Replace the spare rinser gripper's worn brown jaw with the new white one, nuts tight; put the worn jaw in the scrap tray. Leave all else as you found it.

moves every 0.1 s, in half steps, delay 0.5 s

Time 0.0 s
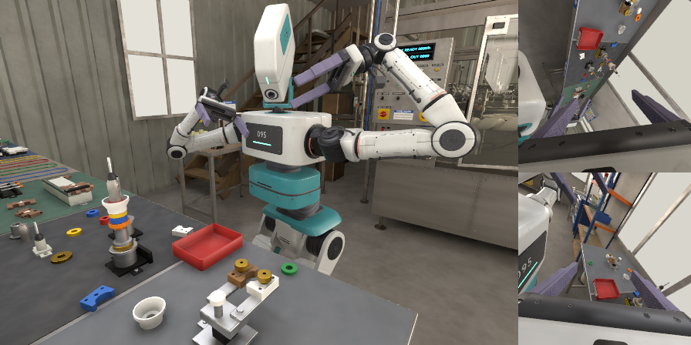C516 R475527466535536413418466453128e407558551 L522502438411543484496457410128e614528409

hold
R500496500 L500496500
R500482500e500484500 L500484500e500484500
R500466500e500466500 L500468500e498466499
R500456500e498456499 L500454500e502456501
R500454500e498454496 L500452500e505454507
R500456500e500456497 L500456500e503456505
R500458500e500458500 L500460500e500460500
R500460500e500460500 L500460500e498460499
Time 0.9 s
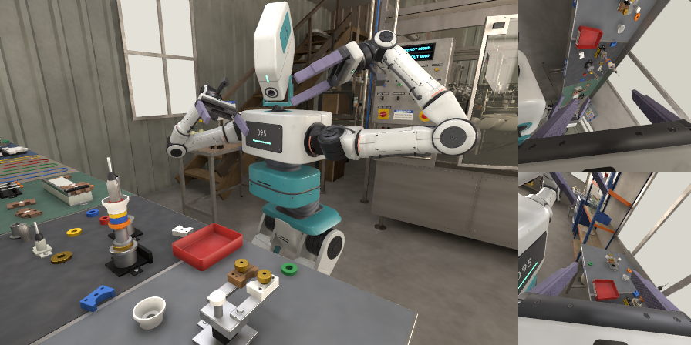C516 R475523466535536413418466453128e407554550 L522498438411543484496457410128e614524410

R500462500e500462500 L500460500e500462500
R500466500e502466501 L500464500e500464500
R500470500e502470504 L500470500e495468493
R500480500e502478507 L500482500e492478488
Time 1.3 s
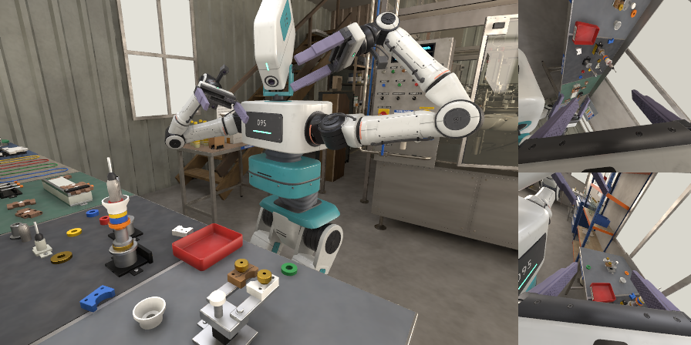C516 R474513466535536413418466453128e406544550 L522487438411543484496457410128e615514411

hold
hold
hold
L500498500
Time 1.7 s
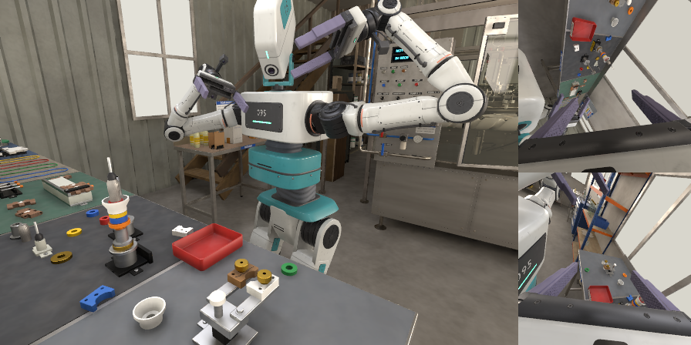C516 R475505466535536413418466453128e407536550 L522479438411543484496457410128e615506410

hold
B500500502
B502500511
B504500524
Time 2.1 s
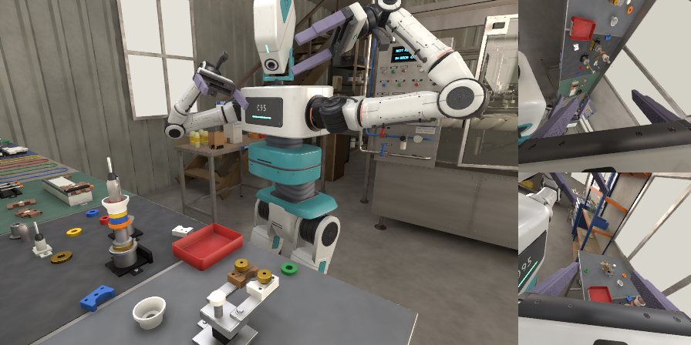C516 R474505466535536413418466453128e407535551 L522479438411543484496457410128e614505409

R501500498 B506500537
L501500498 B508500548
B510501557
B511501565
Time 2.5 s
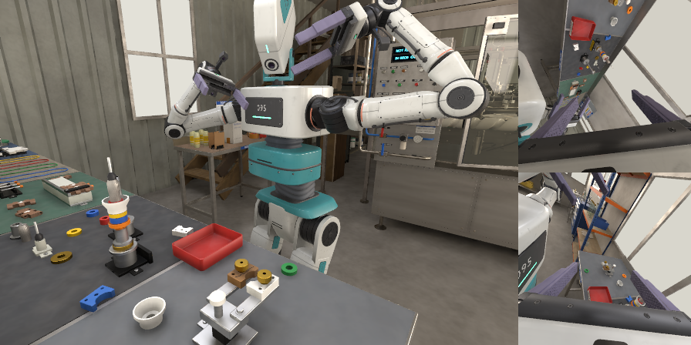C516 R475504465536536414419466452128e406535549 L523479438411543482497457410128e615505410

R501500498 B512501570
L502500501 B512501573
B512501574
B512501572
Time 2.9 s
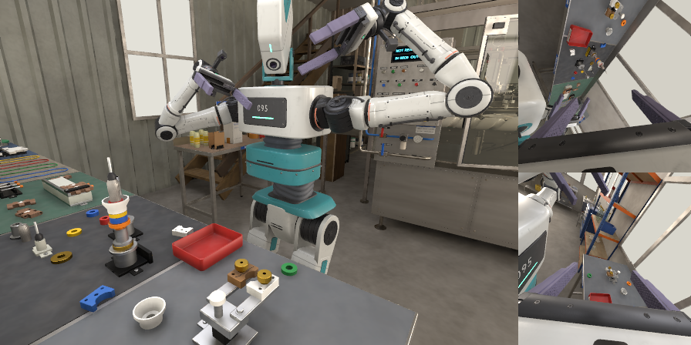C516 R480504456547536420426466441128e400535529 L532479435415543470510457410128e627505421

B511500568
B510500562
B508500553
B507501542
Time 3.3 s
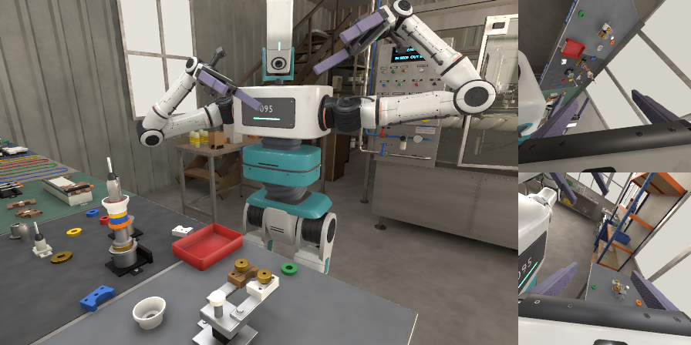C516 R490505444562536431439466428128e397535504 L544479434422543454527457414128e639505435

B505501531
L498500499 B503500518
R497500500 B501500506
hold
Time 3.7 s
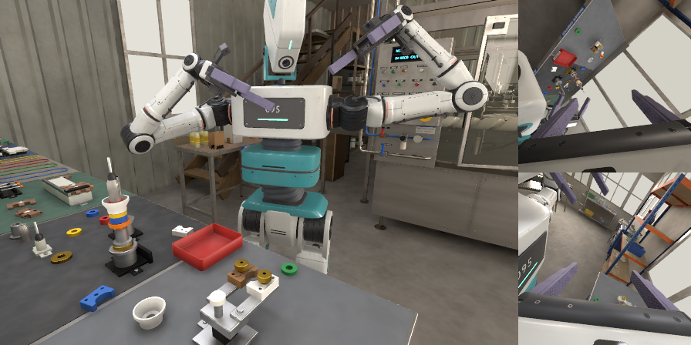C516 R503505433576536446457466416128e400535467 L558479435434543438546457422128e651505461

hold
hold
hold
L492508493497508500497
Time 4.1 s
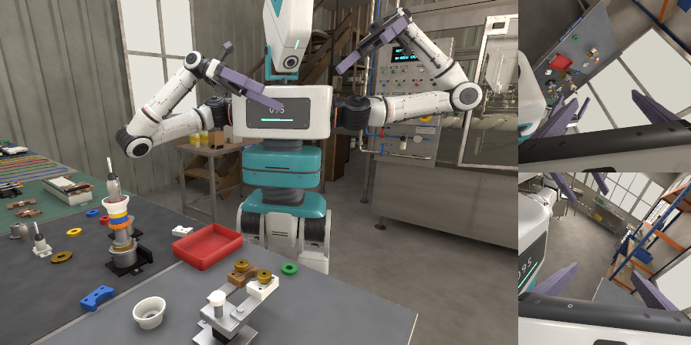C516 R508505431579536451462466414128e403535458 L563479436438543434551458425128e653505468

L482518484493518499488
L470534471487534497500
L458546460483548493477
L443560450479558487500
